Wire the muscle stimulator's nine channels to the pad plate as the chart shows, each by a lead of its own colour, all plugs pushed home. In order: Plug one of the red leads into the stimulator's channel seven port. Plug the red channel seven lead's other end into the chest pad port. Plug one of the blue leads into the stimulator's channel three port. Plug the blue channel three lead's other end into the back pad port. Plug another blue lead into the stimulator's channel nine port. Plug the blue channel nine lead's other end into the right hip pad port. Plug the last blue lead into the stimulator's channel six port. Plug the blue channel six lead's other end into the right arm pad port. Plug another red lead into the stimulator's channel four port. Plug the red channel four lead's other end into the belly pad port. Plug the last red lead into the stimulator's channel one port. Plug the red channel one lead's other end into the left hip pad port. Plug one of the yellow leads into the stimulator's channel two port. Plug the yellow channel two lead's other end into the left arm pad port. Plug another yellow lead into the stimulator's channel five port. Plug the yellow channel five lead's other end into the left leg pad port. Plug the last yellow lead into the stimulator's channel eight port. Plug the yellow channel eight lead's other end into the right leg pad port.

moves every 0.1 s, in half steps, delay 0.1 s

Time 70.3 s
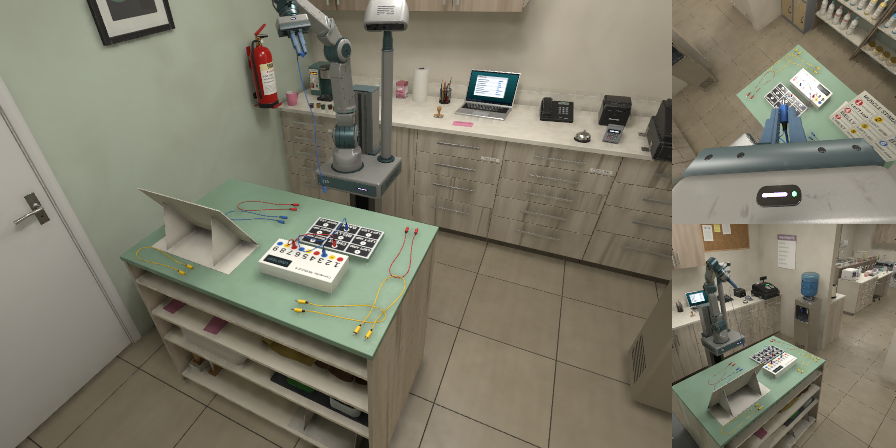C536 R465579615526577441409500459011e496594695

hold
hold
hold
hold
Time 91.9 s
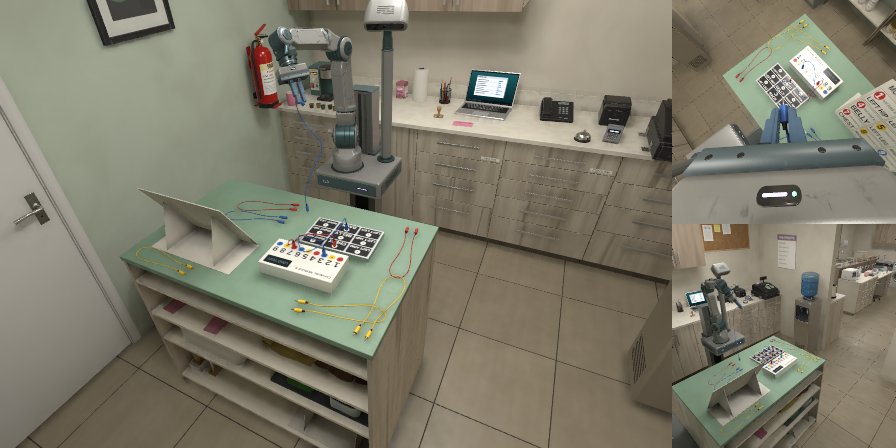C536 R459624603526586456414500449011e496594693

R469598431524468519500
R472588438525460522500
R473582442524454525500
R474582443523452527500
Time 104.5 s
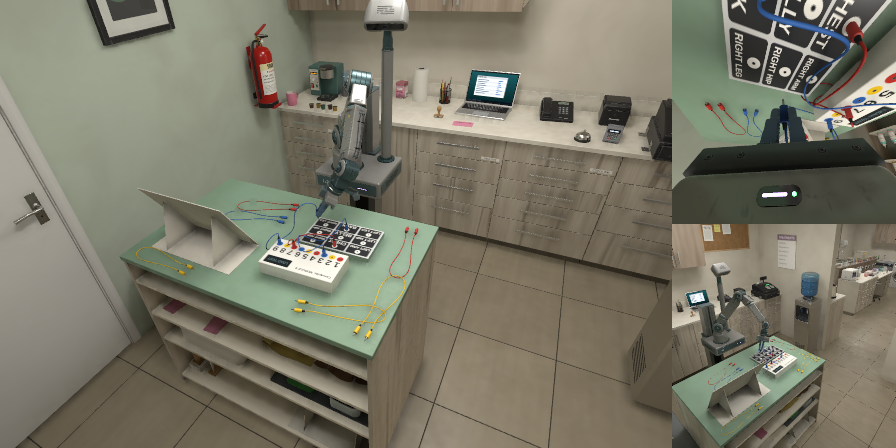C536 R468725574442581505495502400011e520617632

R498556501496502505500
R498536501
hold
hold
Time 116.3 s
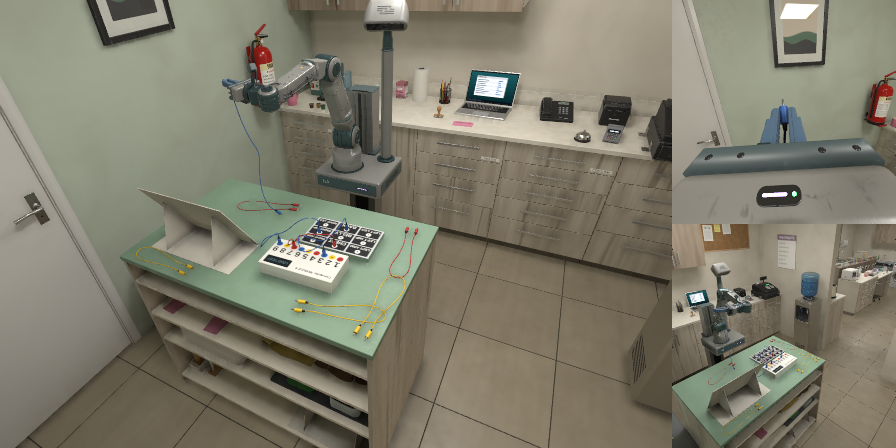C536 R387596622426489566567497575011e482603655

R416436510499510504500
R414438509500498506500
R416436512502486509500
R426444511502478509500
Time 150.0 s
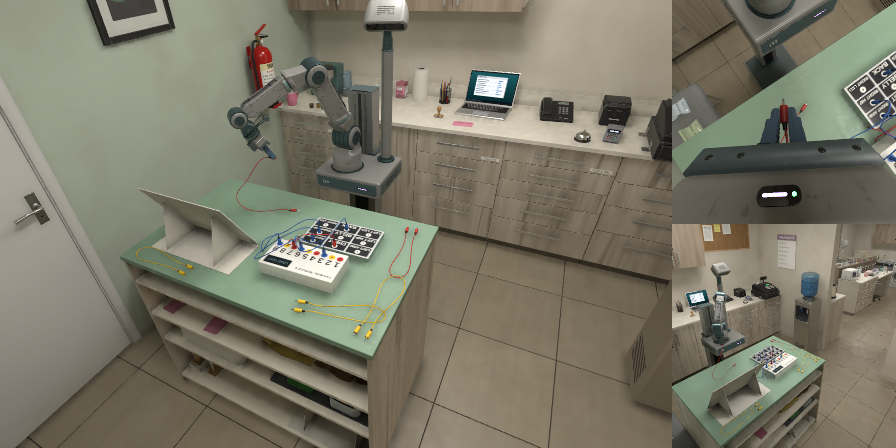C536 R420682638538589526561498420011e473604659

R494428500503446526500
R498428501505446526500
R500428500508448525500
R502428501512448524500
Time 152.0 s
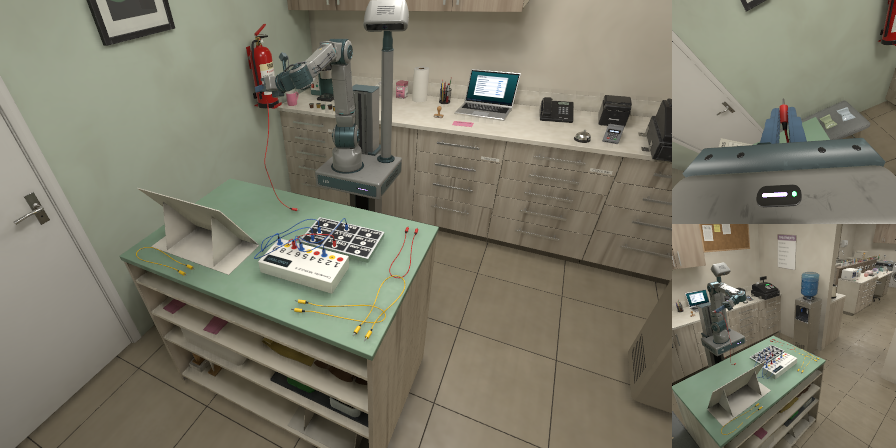C536 R415608637420525554559524577011e497594686

R452406499537520502500
R448414500530536496500
R444418501524540494500
R441418502518532495500e457532393
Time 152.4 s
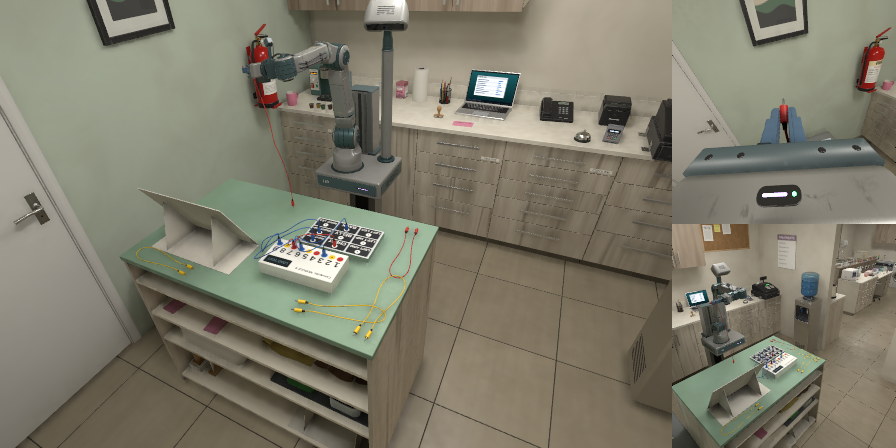C536 R405590637432513572573506568011e491597669

R445426503513518497500
R454440502509504498500
R471464500
hold
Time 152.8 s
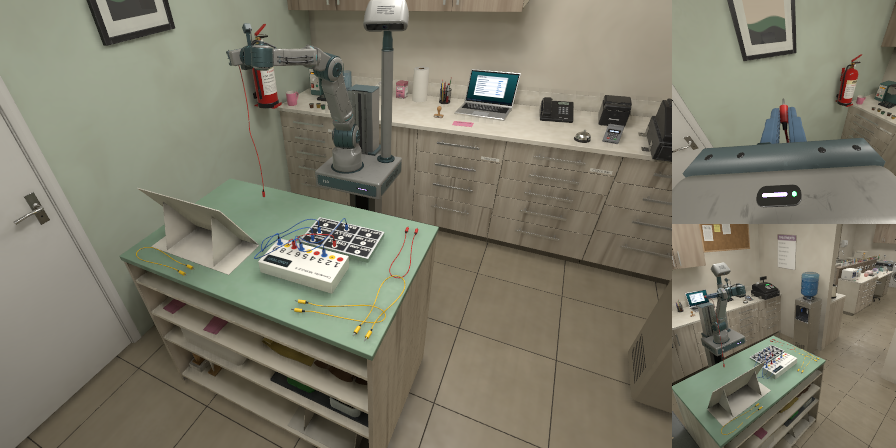C536 R396578637437509578578500563011e485602657

hold
hold
R499500502
hold
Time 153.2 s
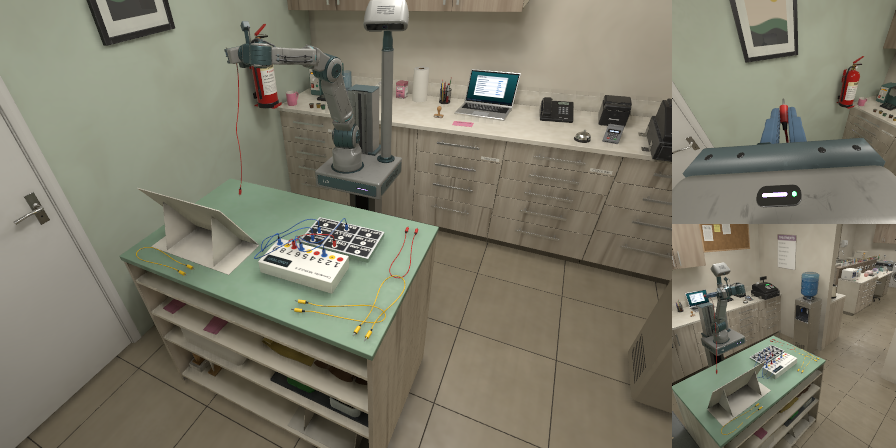C536 R396578637437509577578500563011e485602657

R499500502
R499502502
hold
hold
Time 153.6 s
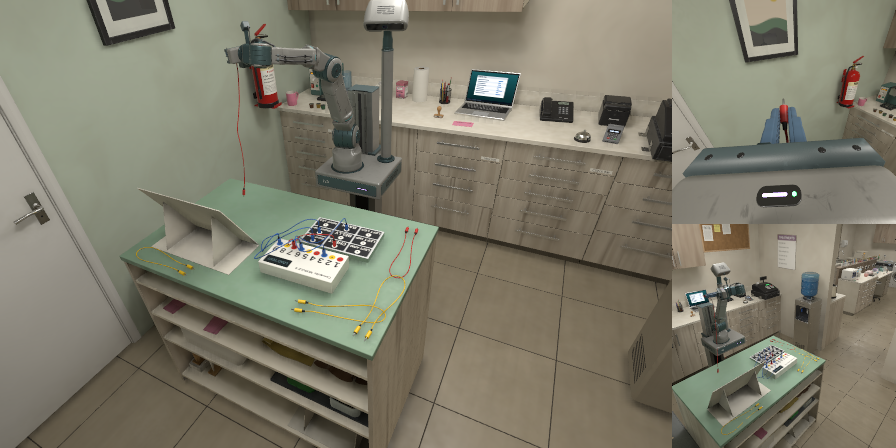C536 R395578638437509577578500563011e485602657

R500498500
hold
hold
hold
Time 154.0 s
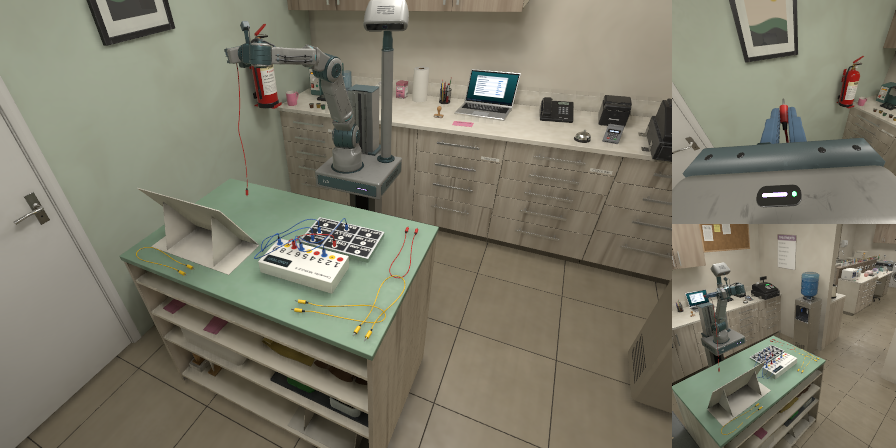C536 R395578638437509577578500563011e485602657

hold
hold
hold
hold
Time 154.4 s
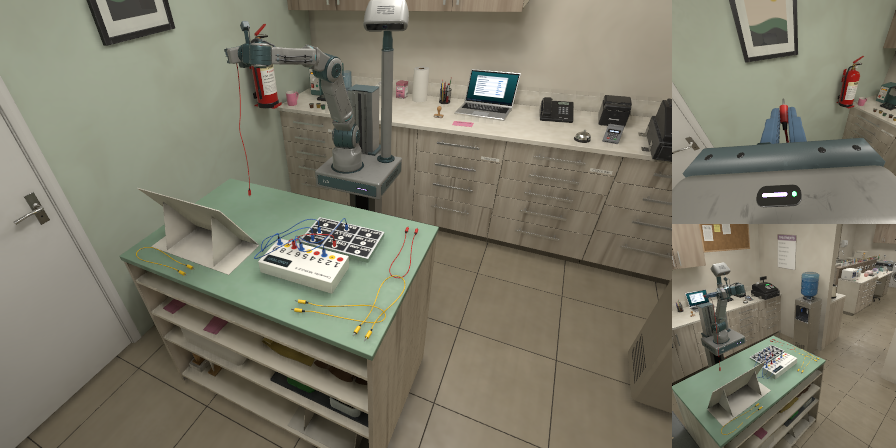C536 R395578638437509577578500563011e485602657

hold
hold
hold
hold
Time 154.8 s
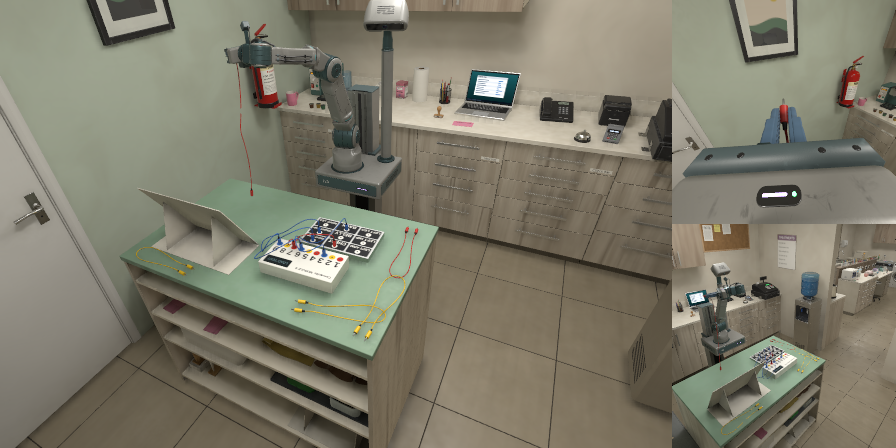C536 R395578638437509577578500563011e485602657

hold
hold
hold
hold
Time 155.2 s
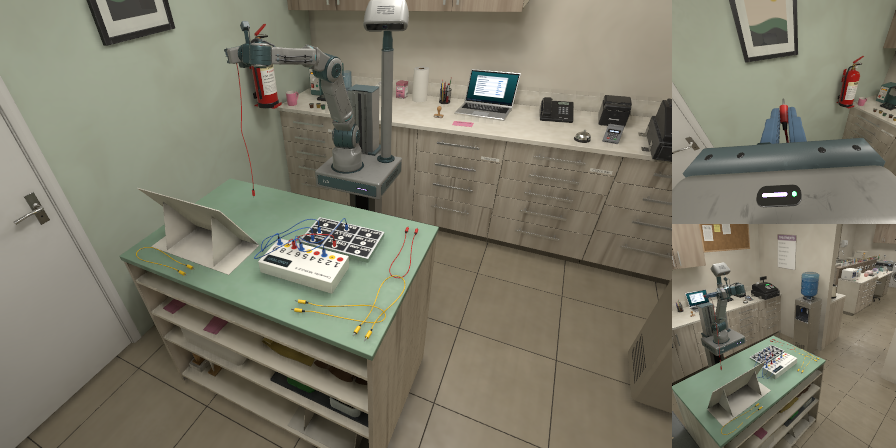C536 R395578638437509577578500563011e485602657

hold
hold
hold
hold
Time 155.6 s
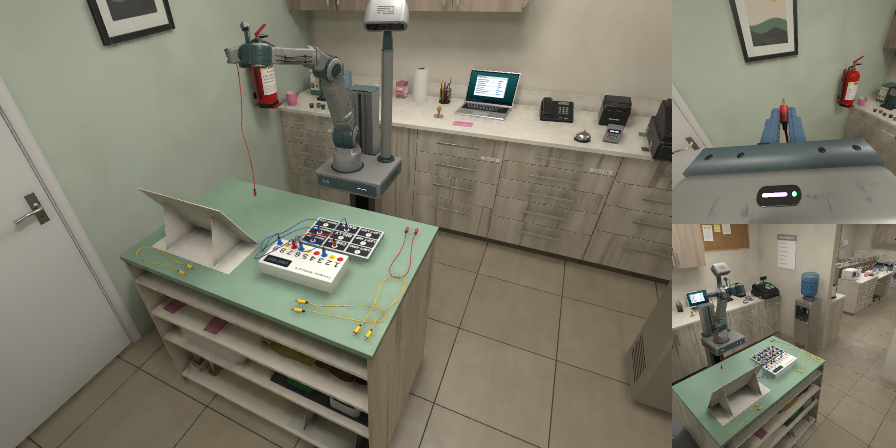C536 R395578638437509577578500563011e485602657

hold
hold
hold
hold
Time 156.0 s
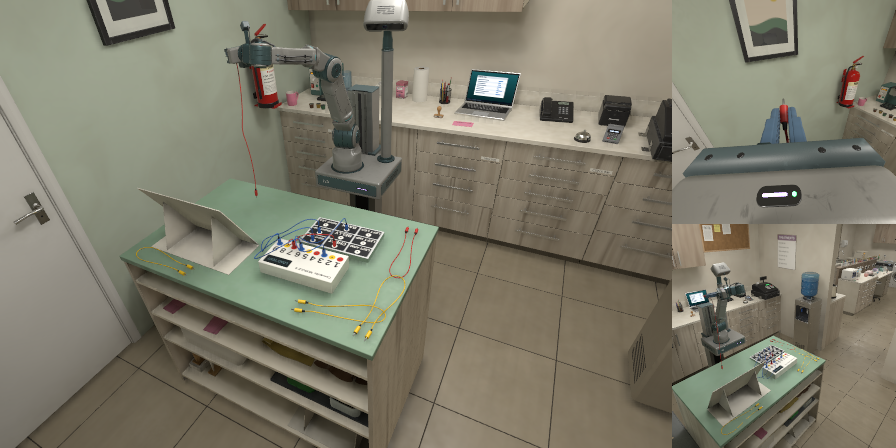C536 R395578638437509577578500563011e485602657

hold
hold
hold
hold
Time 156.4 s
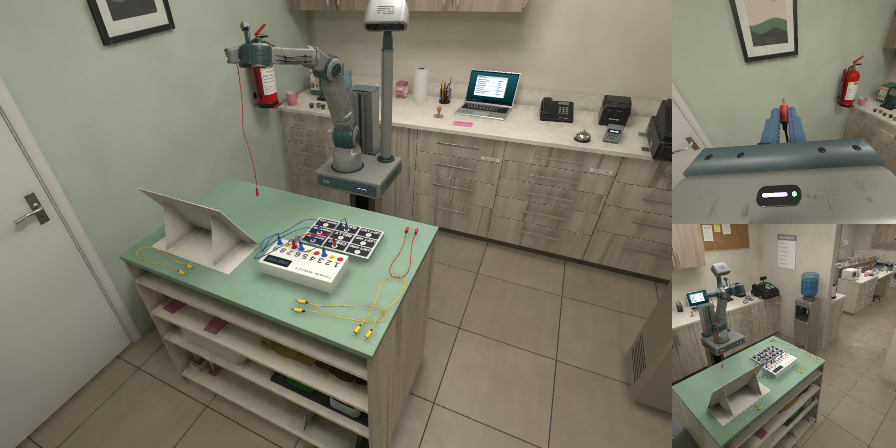C536 R395578638437509577578500563011e485602657

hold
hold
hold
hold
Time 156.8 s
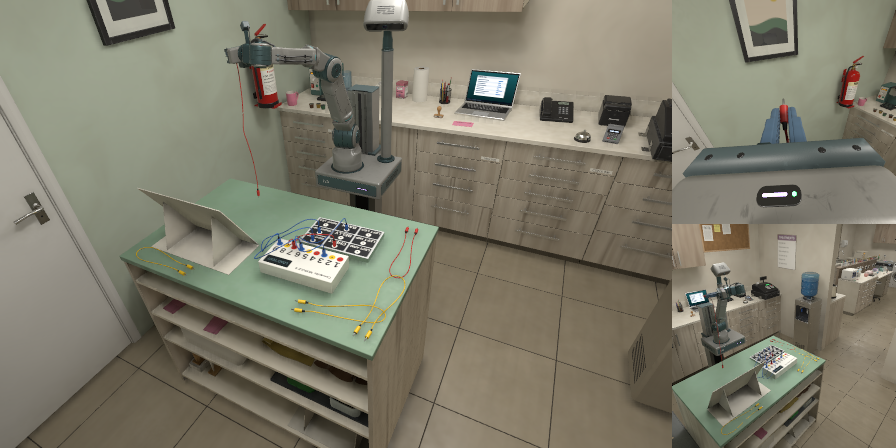C536 R395578638437509577578500563011e485602657

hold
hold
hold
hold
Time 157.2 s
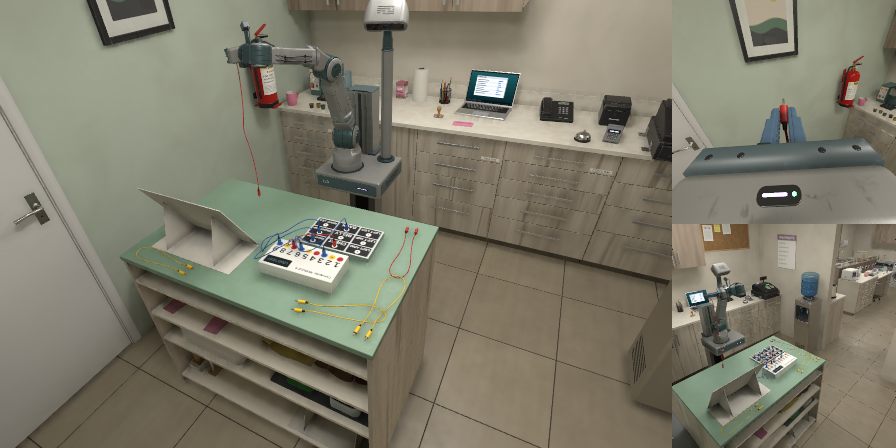C536 R395578638437509577578500563011e485602657

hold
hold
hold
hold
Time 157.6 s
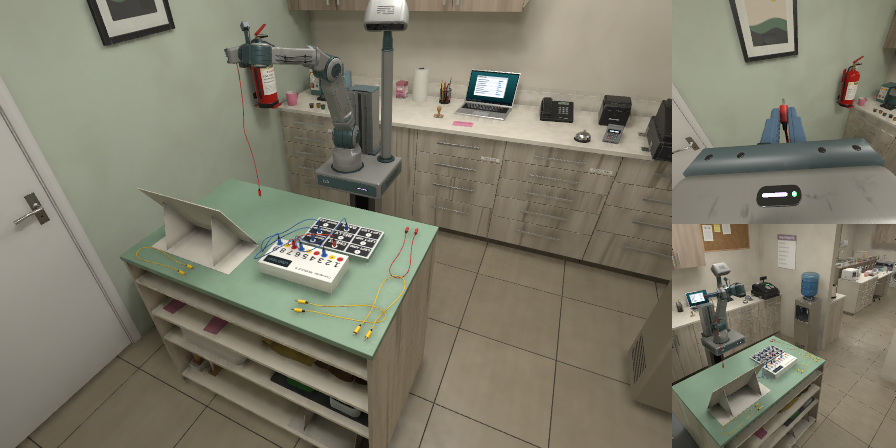C536 R395578638437509577578500563011e485602657

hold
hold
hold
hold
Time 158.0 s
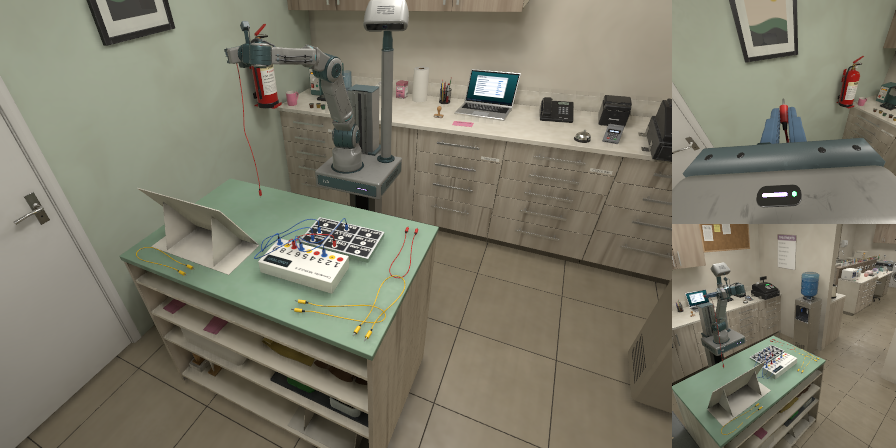C536 R395578638437509577578500563011e485602657

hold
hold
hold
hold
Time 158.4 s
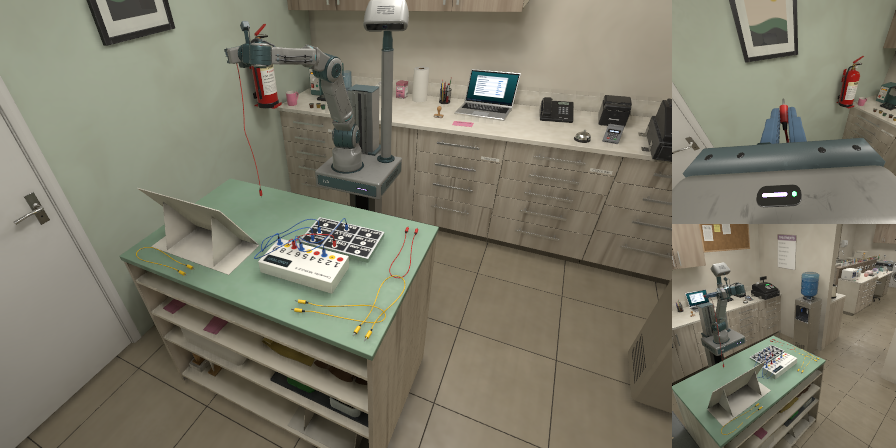C536 R395578638437509577578500563011e485602657

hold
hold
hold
R500532500499498502500
R501568498499494502500
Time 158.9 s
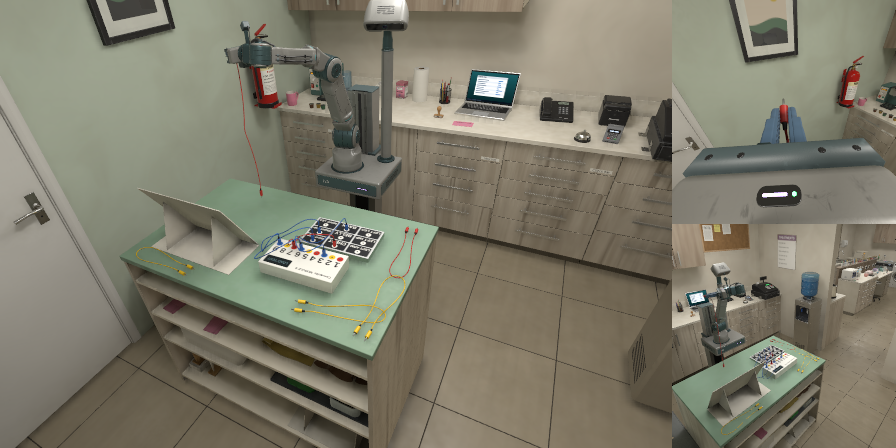C536 R395580638437509577577500563011e485601658

R507600490496486501500
R515614475488478499500
R535614448475474493500
R553604421466472486500
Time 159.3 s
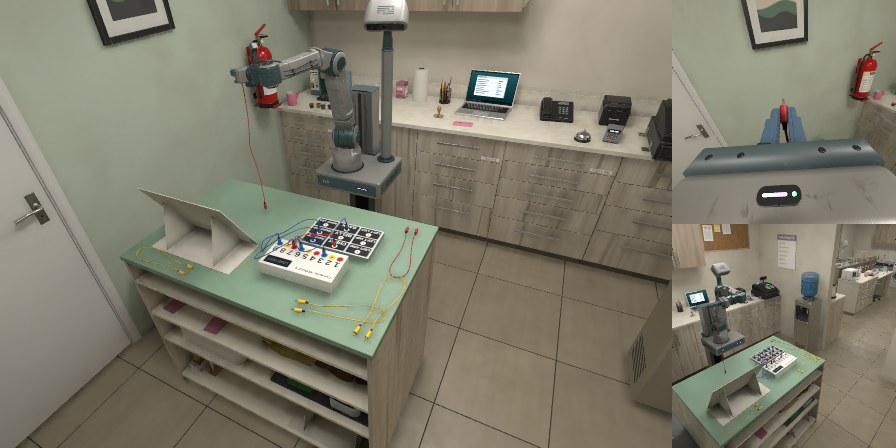C536 R398601633427514567568505573011e490598666

R564596406460474480500
R567596402458480480500
R564596404454486479500
R562594405455492477500
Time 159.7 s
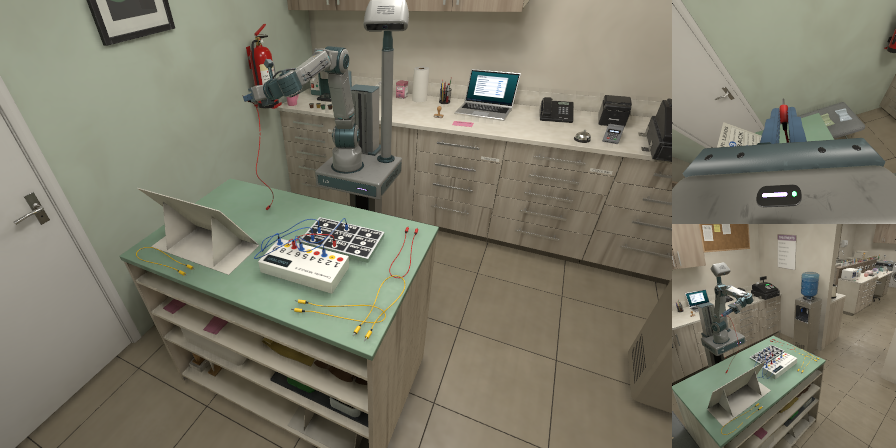C536 R411621613422540548559520578011e493598666

R557584416454500472500
R552576427453510468500
R546570434454516464500
R546568434456520463500
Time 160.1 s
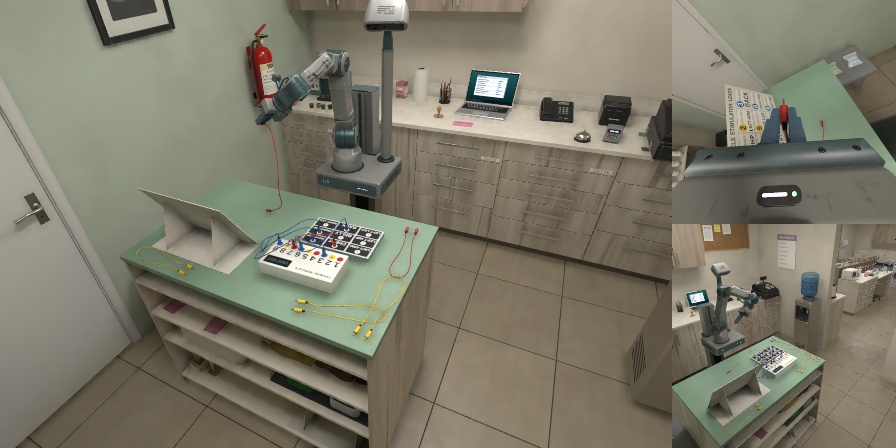C536 R422637598435568534567531567011e492600660

R546568434458522463500
R547570434463526463500
R548572432465530461500
R550574427469532462500
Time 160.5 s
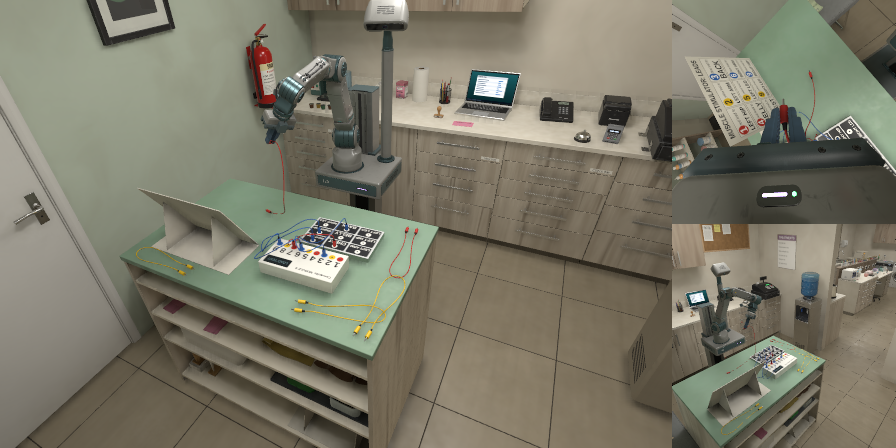C536 R431651584460589522585527545011e489603652

R553576423471536463500
R558580421473538463500
R561584415472540467500
R563588408469540470500
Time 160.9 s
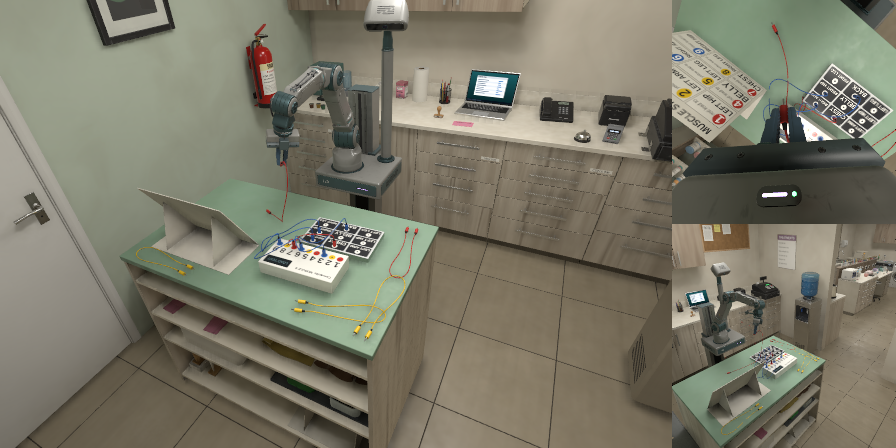C536 R442667568487599510598511517011e485609643

R566590404465540478500
R567592402460538487500
R569590403455536496500
R566588406452534501500
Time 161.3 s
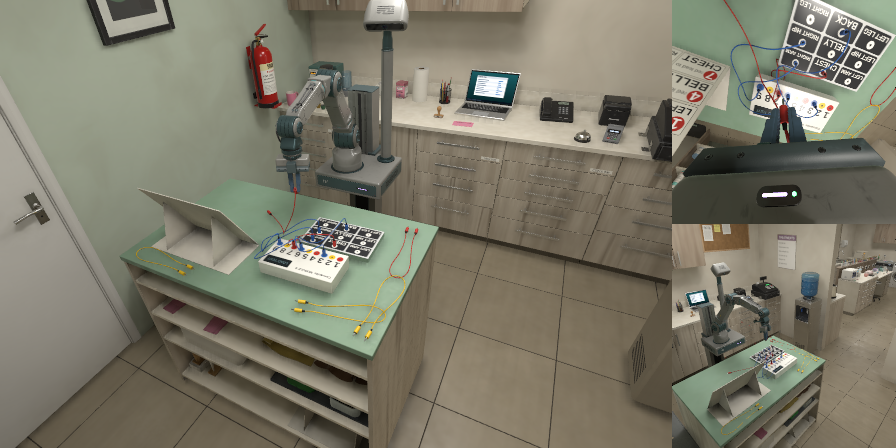C536 R455685548497599486599501488011e486612638

R556588418450530507500
R544590433449528511500
R532604451451528513500
R522614467454526516500
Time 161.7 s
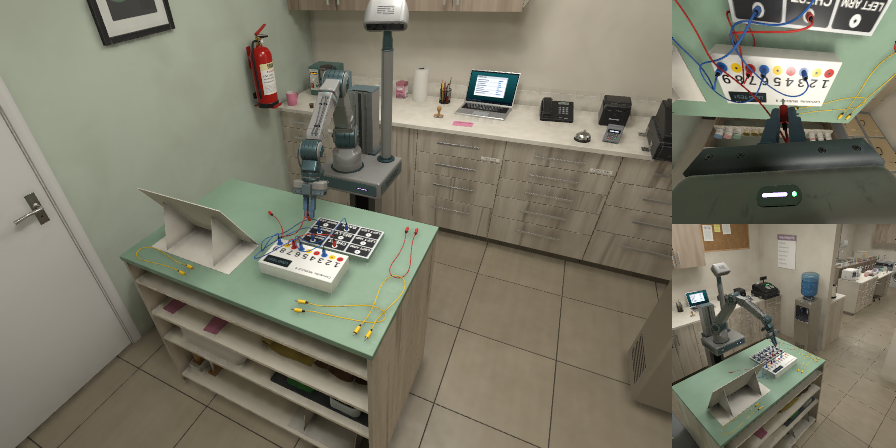C536 R464703534485589457594500467011e495612636

R514602481463520514500
R509580490474514511500
R503562497486508506500
R501556498
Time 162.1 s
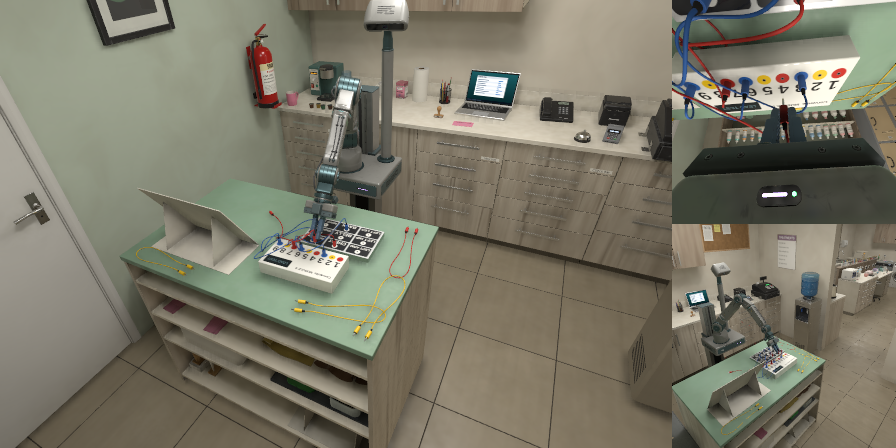C536 R466721531473578443590499457011e506619628

R500536500
hold
R499500502
hold
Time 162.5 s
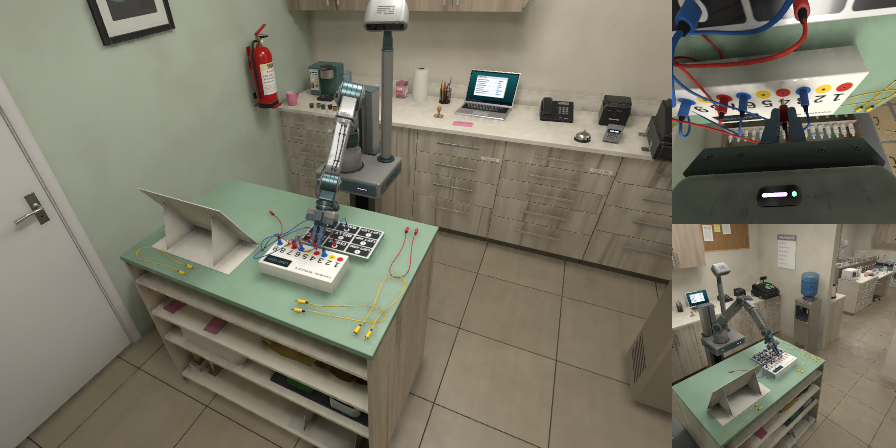C536 R466725531473577443590500457011e506621626

hold
hold
hold
R502500499
hold
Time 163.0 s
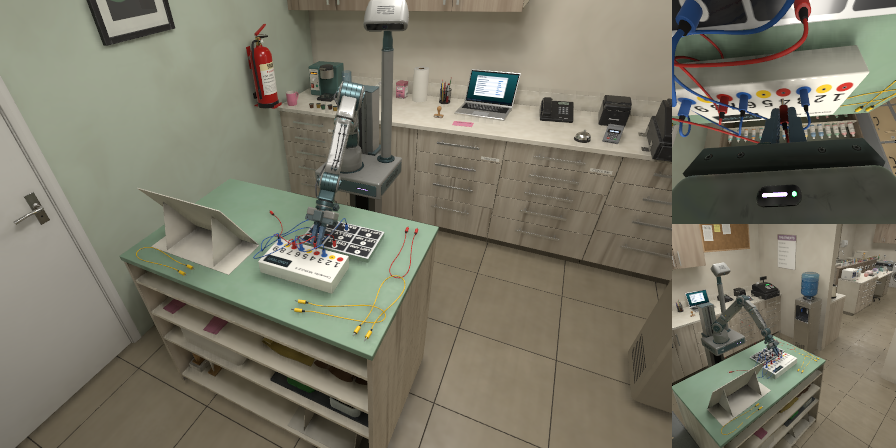C536 R466725531473577443590500457011e506621626

hold
hold
R498506499
R500514500
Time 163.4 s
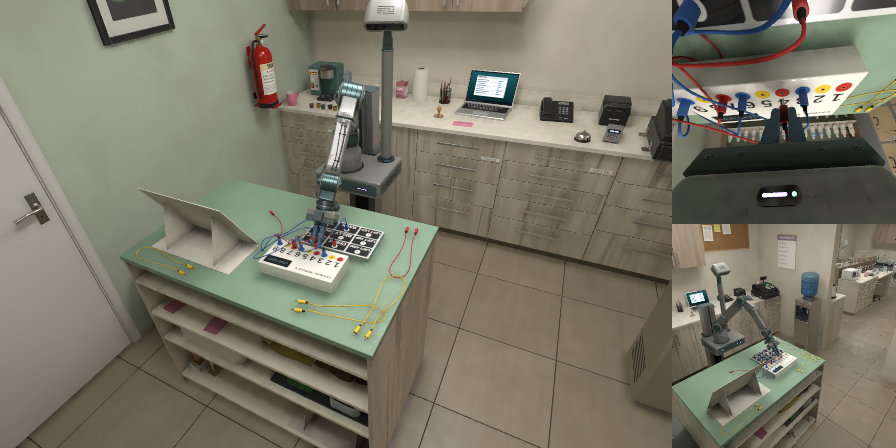C536 R467726531473577443590500457011e507621625

R500518500
R500514500
R500512500
R500516500
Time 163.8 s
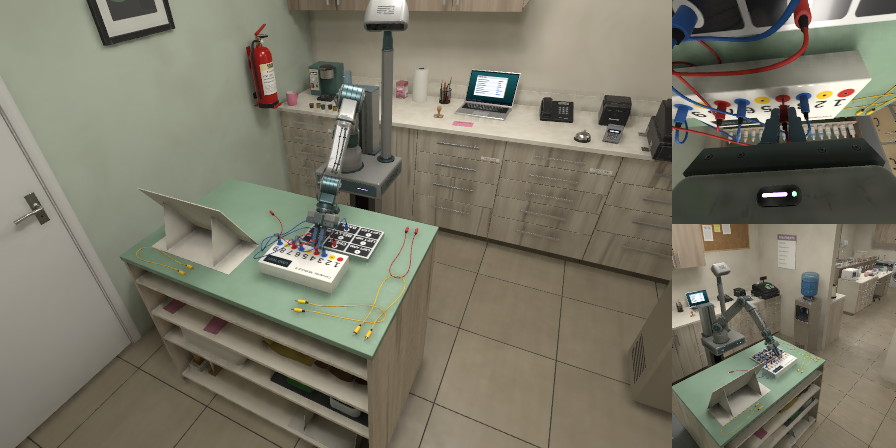C536 R466729530473577443590500457011e507623624

R500520500
R500526500
R500526500
R500526500
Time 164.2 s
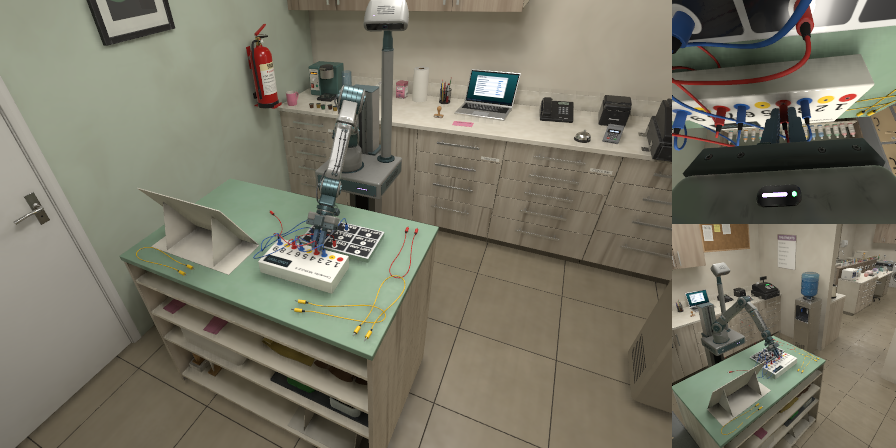C536 R467731531472576442590499457011e507624623

R500520500
R500506500
R500500500
R500496500
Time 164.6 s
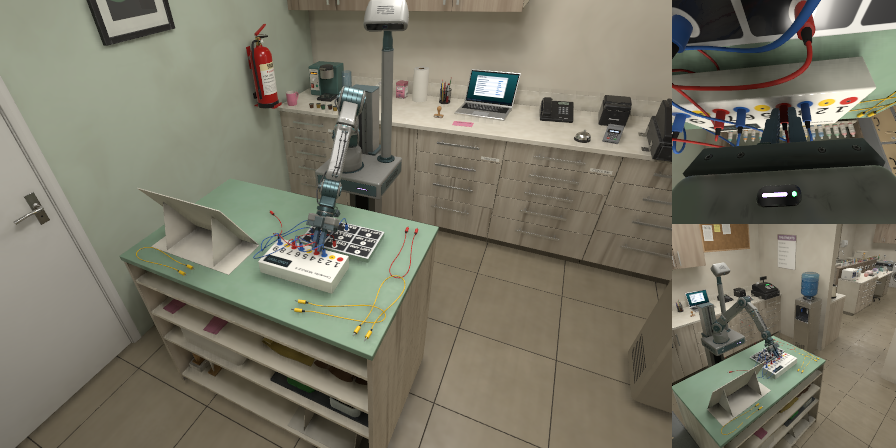C536 R466732530473577442590500457011e507624622

hold
hold
R500494500499500502511
hold
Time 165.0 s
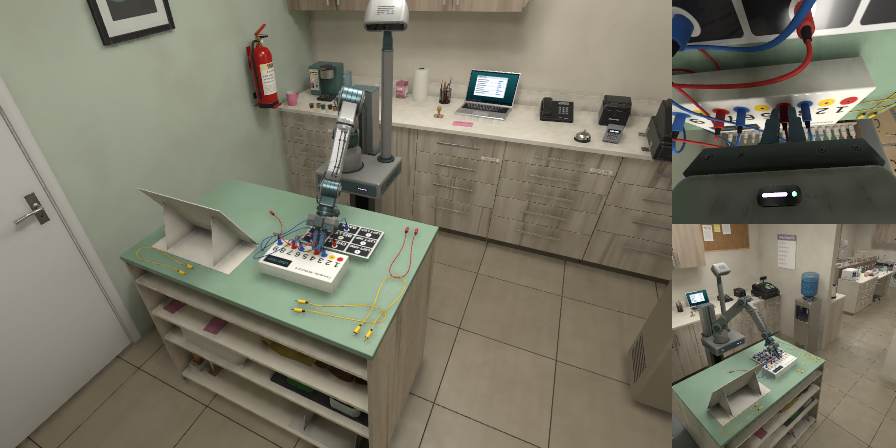C536 R466731530472577443590500457022e507624623

R501498502500500500500
hold
R499496504
R508470517
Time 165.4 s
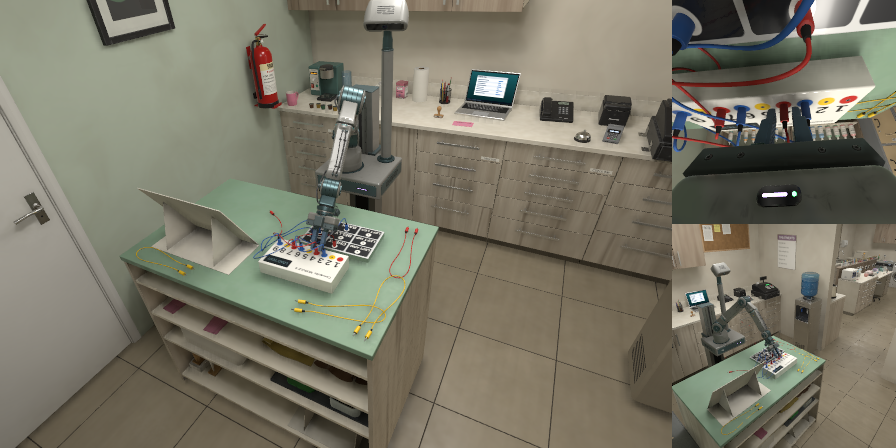C536 R466731531472577443590500457022e507624623

R516440533502500501500
R523410550511496505500
R524398561524492511500
R515394573537486515500
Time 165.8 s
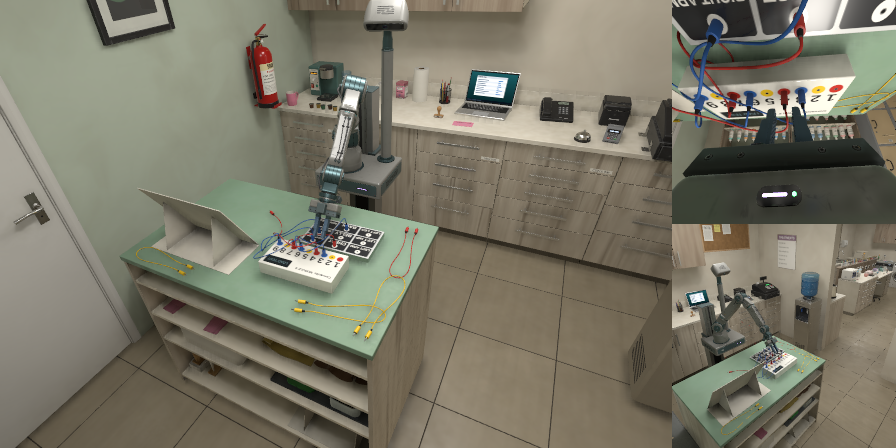C536 R471715539471580448591506459022e512613635

R497402584547482517500
R466430590553480517500
R441464593555480518500
R419490598556480514500
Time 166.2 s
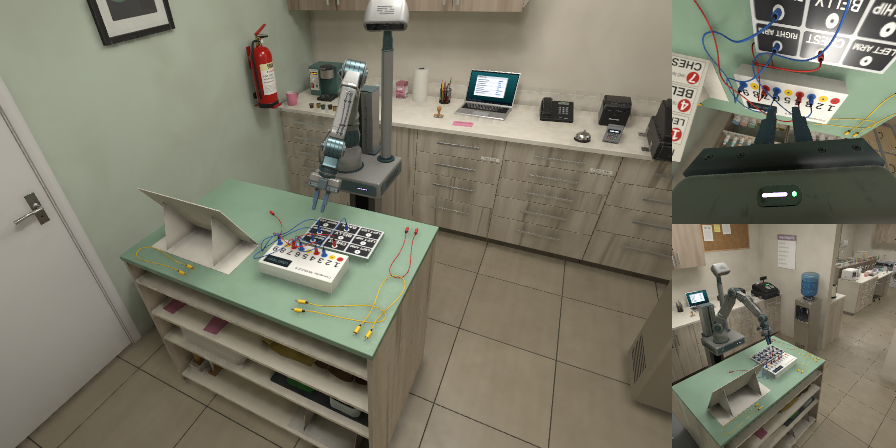C536 R466701557467590472594527477022e509606647

R406498605557478512500e472496503
R402504605556478509500
R404512604556478507500
R407526601557478506500
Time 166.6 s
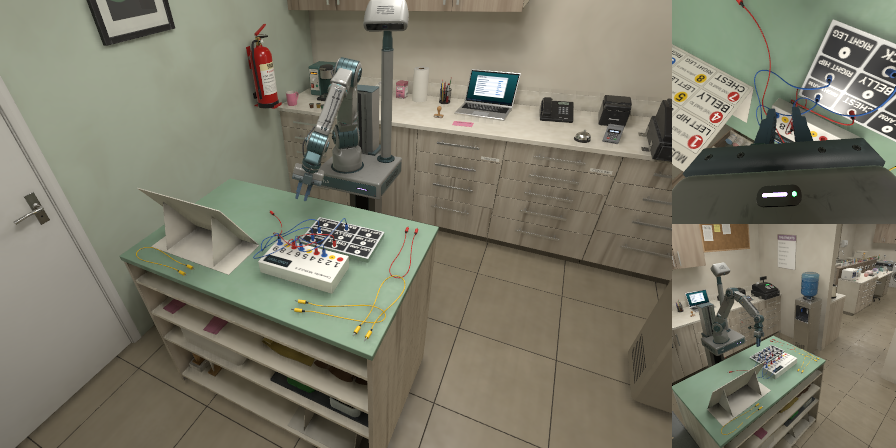C536 R448701577464593502593536504022e503605647

R408540599557480504500
R413560596558480502500
R419574589556480499500
R428580579557480497500
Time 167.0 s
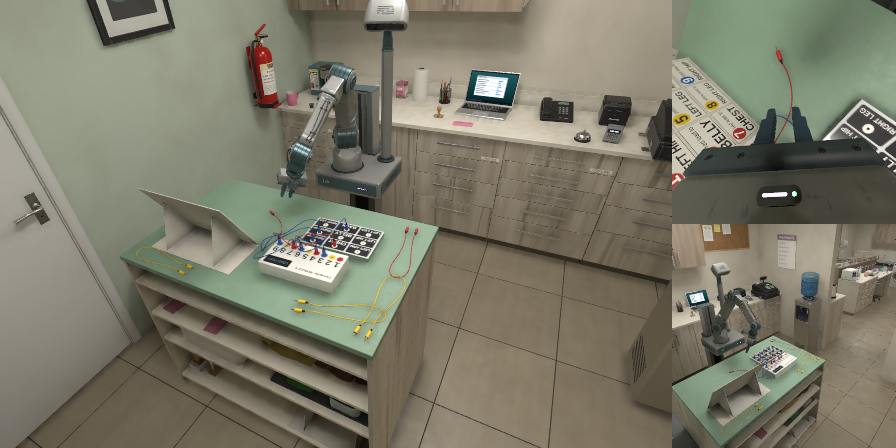C536 R431712597461586532591529531022e497611637

R434584571555482497500
R440592564552484494500
R443600561548486493500
R453590549541488493500e471588427
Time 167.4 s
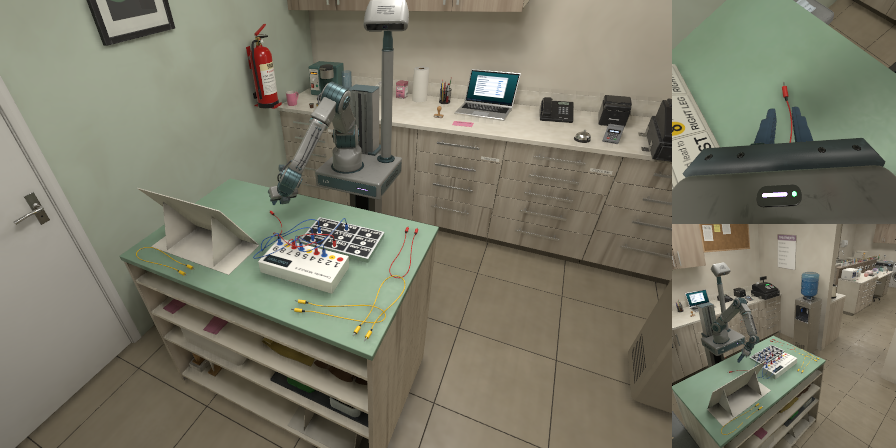C536 R419730611460572556587510548022e489626621

R467570534533490495500e480576445
R484538518518494497500e490544470
hold
hold
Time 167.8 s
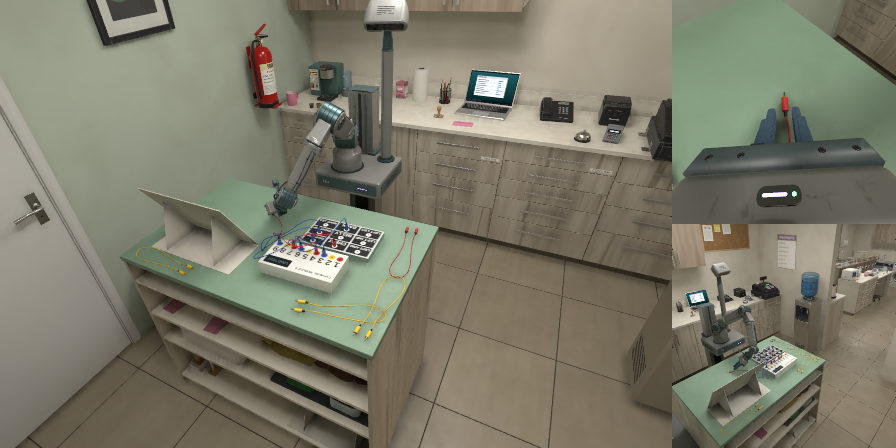C536 R415740616459564565585500553022e486637613

hold
hold
R491510516
R483520531
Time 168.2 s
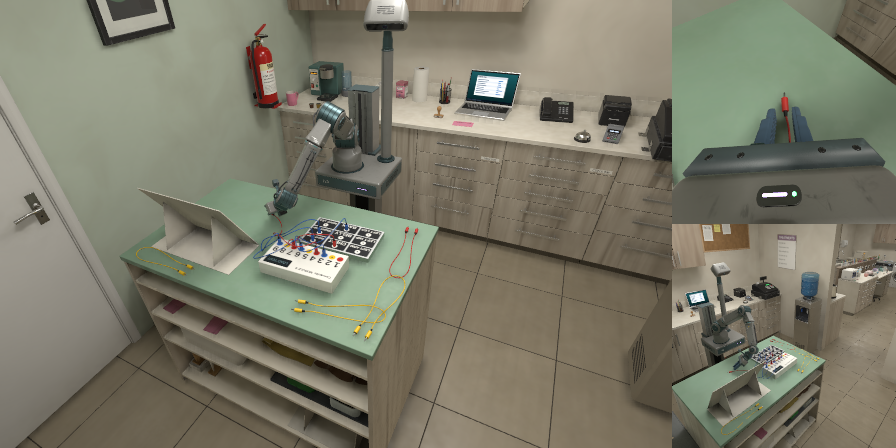C536 R414740616459564565585500553022e486637614

R480526536
R482524528
R489526518
R496526507
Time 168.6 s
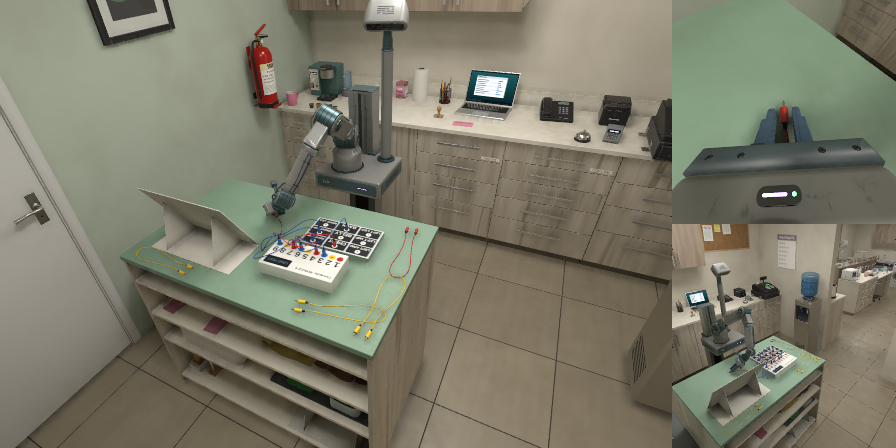C536 R411745622459564565585500553022e483639613

R500518500
hold
hold
R500500500500500500478
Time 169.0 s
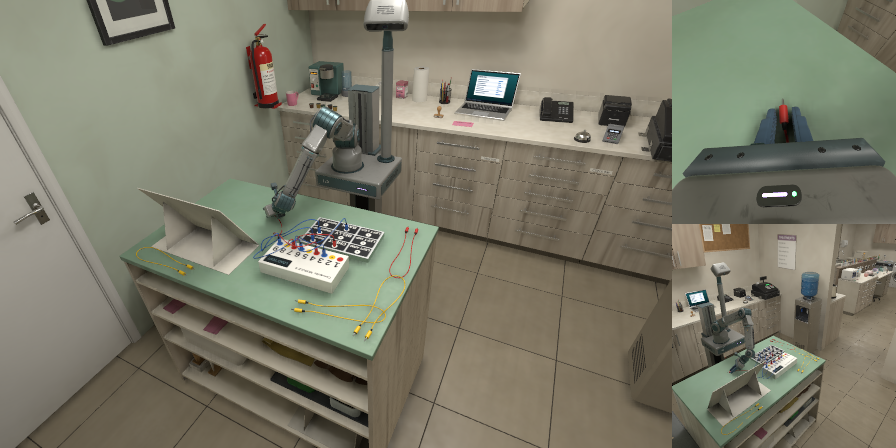C536 R411748622459564565585500553022e483641612

hold
hold
hold
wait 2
R510466493
